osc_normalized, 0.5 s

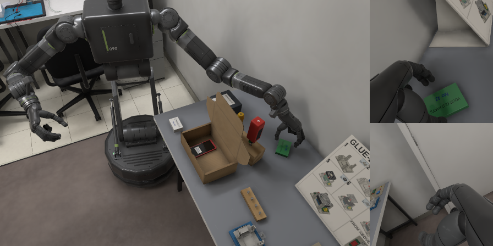R 490 -250 220, 29 83 -48, 94 -33 -1, 40, tips 15 19 124, 24 74 125, 6 74 125, -10 40 66, -21 39 60. L 568 664 50, 20 -9 -98, -57 -82 -4, 67, tips 15 -6 125, 23 -88 126, 6 -88 125, -10 -41 66, -22 -39 60. Base. Camera 1215 90 1033, -64 12 -76, 17 98 1

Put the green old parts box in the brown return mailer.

[0.000, 0.000, 0.000, 0.000, 0.000, 0.000, 0.16, 0.000, 0.000, 0.000, 0.000, 0.000, 0.000, 0.000, 0.000, 0.000, 0.000, 0.000, 0.000, 0.000, 0.000, 0.000, 0.011, -0.004, -0.211, 0.000, 0.000, 0.000, -0.30, 0.003, -0.027, 0.000, 0.000, 0.014, -0.002, 0.000, 0.020, 0.000, 0.000, 0.001, -0.006, 0.000, 0.000, 0.000, 0.000, 0.000, 0.000]
